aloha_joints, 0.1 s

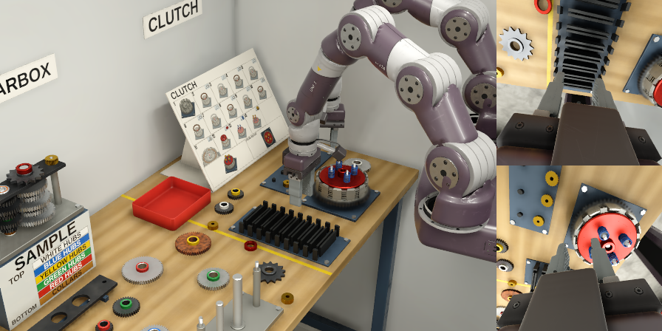R joints 5 30 30 92 0 28 63, 453 -225 139, 0 0 -100, -93 -37 0, 36. L joints -25 37 21 94 0 28 17, 428 14 135, -1 0 -100, -14 -99 0, 45. Torso joints 856. Base. Camera -35 1343 1019, 36 -79 -50, -91 -41 0
[-0.443, 0.644, 0.364, 1.643, 0.007, 0.495, 0.298, 0.48, 0.092, 0.528, 0.518, 1.604, 0.004, 0.491, 1.096, 0.38, 0.856, 0.000, 0.000, 0.000]

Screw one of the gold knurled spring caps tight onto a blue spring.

[-0.444, 0.643, 0.364, 1.645, 0.007, 0.495, 0.299, 0.48, 0.126, 0.707, 0.458, 1.412, -0.002, 0.562, 1.015, 0.38, 0.856, 0.000, 0.000, 0.000]
